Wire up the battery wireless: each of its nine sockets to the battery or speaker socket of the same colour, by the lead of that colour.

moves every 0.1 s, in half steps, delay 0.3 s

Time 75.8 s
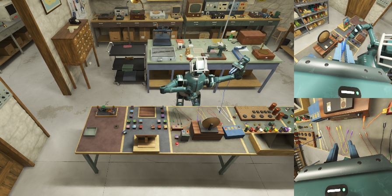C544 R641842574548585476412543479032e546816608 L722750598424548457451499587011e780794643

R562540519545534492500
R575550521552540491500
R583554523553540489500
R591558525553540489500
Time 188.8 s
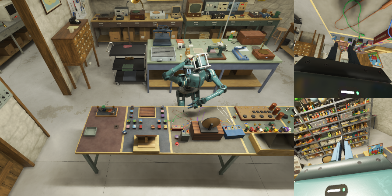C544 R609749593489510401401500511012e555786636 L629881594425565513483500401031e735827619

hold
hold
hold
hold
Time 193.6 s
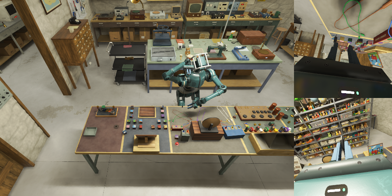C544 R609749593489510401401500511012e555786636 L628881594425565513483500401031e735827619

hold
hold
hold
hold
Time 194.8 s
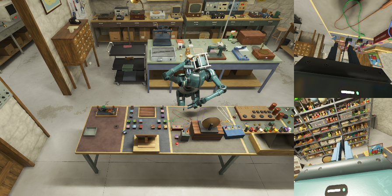C544 R609749593489510401401500511012e555786636 L628881594425565513483500401031e735827619

hold
L512500508
L522500518
L533498524
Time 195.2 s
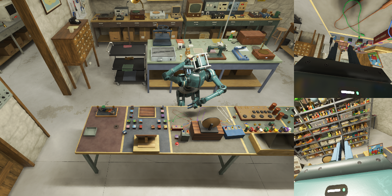C544 R609749593489510401401500511012e555786636 L628881594425565513483500401031e735827619

L534500526
L529500522
L521500516500502500500
L512500508
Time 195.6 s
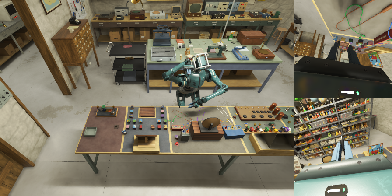C544 R609749593489510401401500511012e554786636 L633881598425565513483500401031e740825620

hold
hold
hold
R500500500
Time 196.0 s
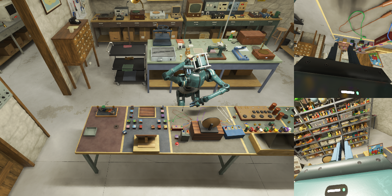C544 R609749593489510401401500511012e554786636 L637881601425564513483500402031e745824622

hold
hold
hold
hold
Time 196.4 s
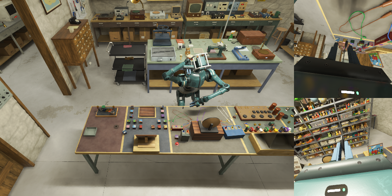C544 R609749593489510401401500511012e554786636 L637881601425565513483500402031e745824622

hold
hold
hold
hold
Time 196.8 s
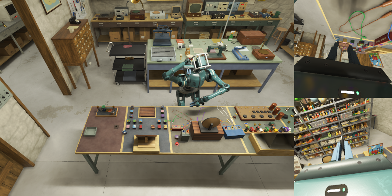C544 R609749593489510401401500511012e554786636 L637881601425565513482500402031e745824622

hold
hold
hold
hold
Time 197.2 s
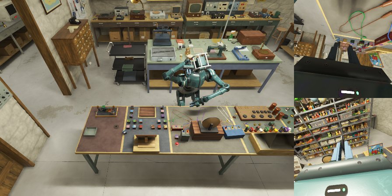C544 R609749593489510401401500511012e554786636 L637881601425565513482500402031e745824622

hold
hold
hold
hold
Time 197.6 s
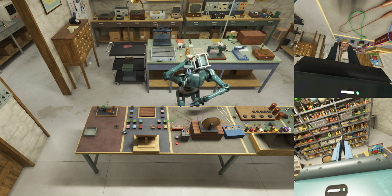C544 R609749593489510401401500511012e554786636 L637881601425565513482500402031e745824622

hold
hold
hold
hold
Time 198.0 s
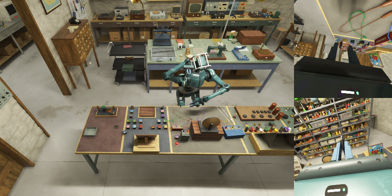C544 R609749593489510401401500511012e554786636 L637881601425565513482500402031e745824622

hold
hold
hold
hold
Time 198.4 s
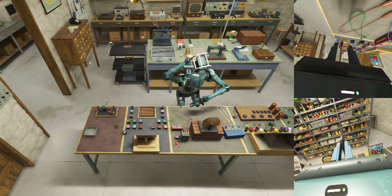C544 R609749593489510401401500511012e554786636 L637881601425565513482500402031e745824622

hold
hold
hold
hold
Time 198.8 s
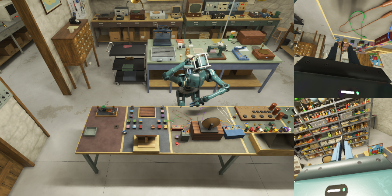C544 R609749593489510401401500511012e554786636 L637881601425565513482500402031e745824622

hold
hold
hold
hold
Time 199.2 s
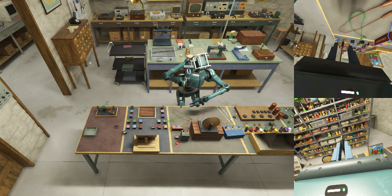C544 R609749593489510401401500511012e554786636 L637881601425565513482500402031e745824622

hold
hold
hold
hold
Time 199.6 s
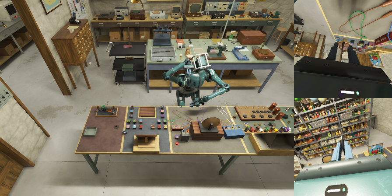C544 R609749593489510401401500511012e554786636 L637881601425565513482500402031e745824622

hold
hold
hold
hold
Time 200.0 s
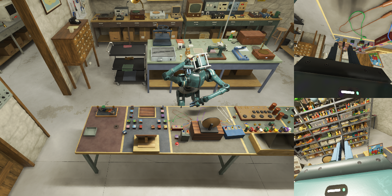C544 R609749593489510401401500511012e554786636 L637881601425565513482500402031e745824622

hold
hold
hold
hold
hold
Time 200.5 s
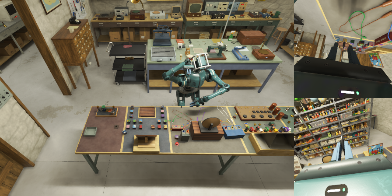C544 R609749593489510401401500511012e554786636 L637881601425565513482500402031e745824622

hold
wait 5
L480504499
L458510498498500499505
L437514499497500496500
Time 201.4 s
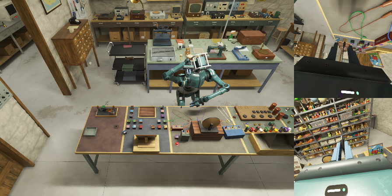C544 R609749593489510401401500511012e554786636 L637881601425565513482500402031e745824622

L428516499497500496508
L425516497496500498500
L428518499
L441518501498498499500
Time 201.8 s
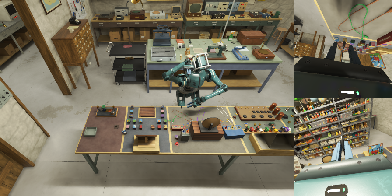C544 R609749593489510401401500511012e554786636 L627884601426566513482499402040e737824619

L455516504
L467514503
L474512502
L486508502
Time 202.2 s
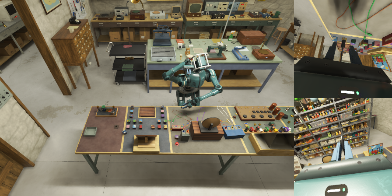C544 R609749593489510401401500511012e554786636 L613888601426567512483498402040e721826618

hold
hold
L500498500500500500460
hold
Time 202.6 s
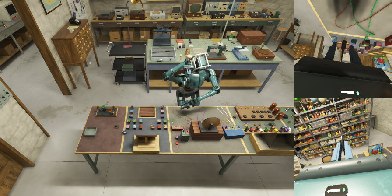C544 R609749593489510401401500511012e554786636 L608890602426567511483498402040e716828618

L500500500
hold
hold
hold
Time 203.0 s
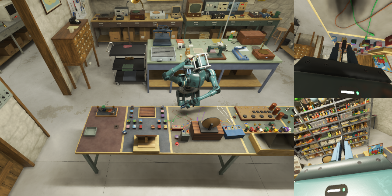C544 R609749593489510401401500511012e554786636 L608890602426567511483498402020e716828618

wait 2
R511514488 L518496500495510497500
R523530474502500501500 L538494501489520494500
R539550455504500500500 L563490501481532493500
R550568443504500500500 L585486501476542490500
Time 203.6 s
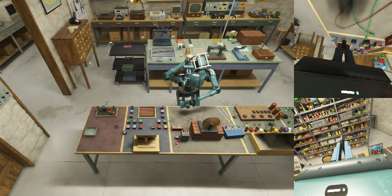C544 R609749593489510401401500511012e554786636 L608890602426567511483498402011e716828618

R558578436506498501500 L601482501475550487500
R562580437509498500500e526500464 L606482501473552486500
R564584438510500498500e534498461 L611482499471552487500
R564584441512500499500e539502455 L613482500471554487500
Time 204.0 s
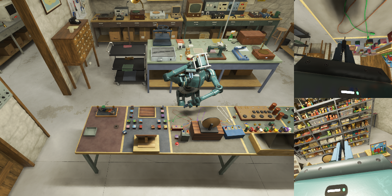C544 R617759584489512401401500511012e557787630 L621887602434573518461486409011e725825618

R565586444514498498500e545504453 L616482497473554486500
R566588446517498498500e549506453 L616482497473554486500
R566588451519498499500e554508453 L616480497472552485500
R570590453521498499500e558510453 L620480495472552485500
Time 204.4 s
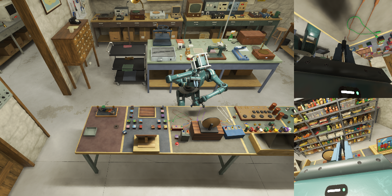C544 R631777570490519402401499511012e564787621 L645883602450583524428474436011e739820620

R571592458523498499500e562514455 L618480494471554487500
R574594462526498498500e562520458 L618480494471554487500
R574596466528496499500e566522460 L621478493472552485500
R575594473529496497500 L619478492473552486500
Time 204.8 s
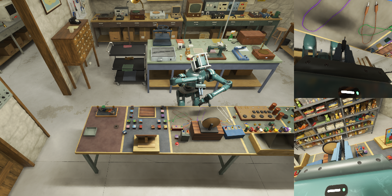C544 R645797559491533406400499509012e576789611 L671879601468592521407473475011e752813626

R572598479529498497500 L619476492472554485500
R571602485529498497500 L617478491472554485500
R568604490526496498500 L615478492472552488500
R563608497523496499500 L613478491471552487500
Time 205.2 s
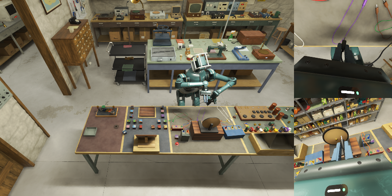C544 R662817551493552415400499507012e591794601 L697874599484598509403482519011e767808636

R557610503522498498500e552542482 L611476490471552487500
R553608507519498499500e549546485 L607476490473552486500
R549610510514498498500e543552486 L604478491473554486500
R546612515513498498500 L602478490471554487500
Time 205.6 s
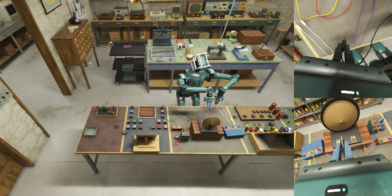C544 R677841549495568427400499506012e604803595 L723870597494599491418500557011e782808652

R543612518512498499500 L595478491472550488500
R540612523510498498500 L588480492475546487500
R535612525507498499500 L567484492480536490500
R534612526505500498500 L547488495486526493500
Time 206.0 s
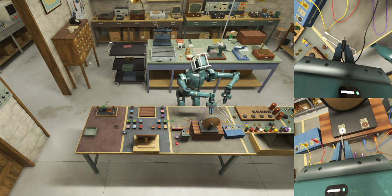C544 R688865551497577436400500505012e615814592 L746864595496596472448522582011e793813671

R531610523505500498500 L528494499491516495500
R527602514504498500500 L514498498495508497500
R515578492 L504498497498504499500
R506548471e517524507
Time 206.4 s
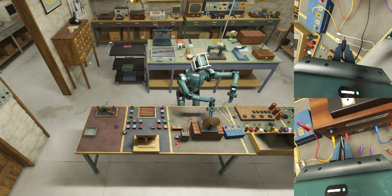C544 R696891556498581441400500504012e624828592 L761861593493591458474539589011e797818684

R501524471501500498500e510508503
R501512485
R501504494
R500500496
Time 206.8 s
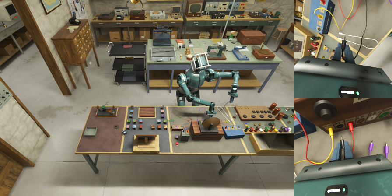C544 R700908554498582443400500504012e630838594 L763860593492590457478541589011e797819685

hold
hold
hold
hold
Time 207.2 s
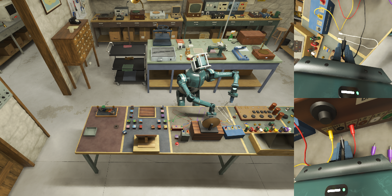C544 R700910552499582443400501503012e631839594 L763860593492590457478541589011e797819685

hold
R497500492
R498502483
R498504478
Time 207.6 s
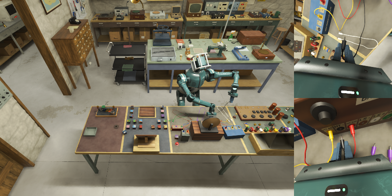C544 R700910552499582443400501503012e631839594 L763860593492590457478541589011e797819685

R499502481
R498500483
R499500484
R500500487
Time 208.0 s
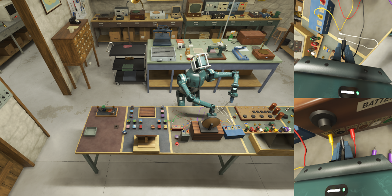C544 R699910548499582443400501504012e631840594 L763860593492590457478541589011e797819685

R500500491
R499498493
hold
hold
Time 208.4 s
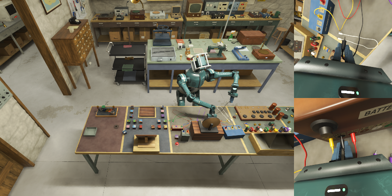C544 R699910546499582443400501503012e631840594 L763860593492590457478541589011e797819685

R499498488
R499498481
R499498477
R499500477
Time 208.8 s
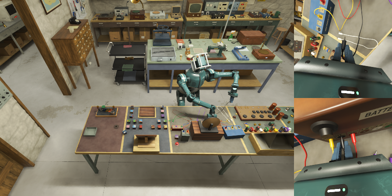C544 R699910545499583444400501503012e632840594 L763860593492590457478541589011e797819685

R497500471
R497500467
R497500467
R497498476
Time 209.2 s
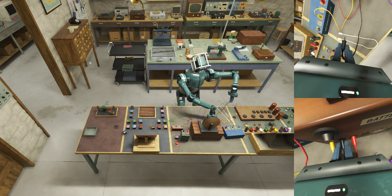C544 R699910543498583445400500504012e632840594 L763860593492590457478541589011e797819685

R498498483494500499500
R499498493
R498498499
R499498506
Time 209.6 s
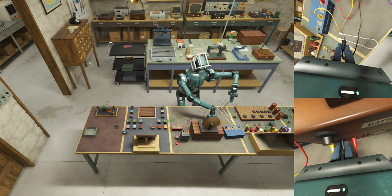C544 R699910542498584445400500503012e633841595 L763860594492590457478541589011e797819685

hold
R499498506
hold
hold
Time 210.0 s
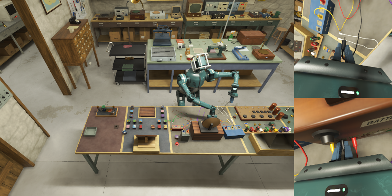C544 R699910542499582443400501503012e632841594 L763860593492590457478541589011e797819685

R499498502500500500500
hold
hold
hold
R500500500
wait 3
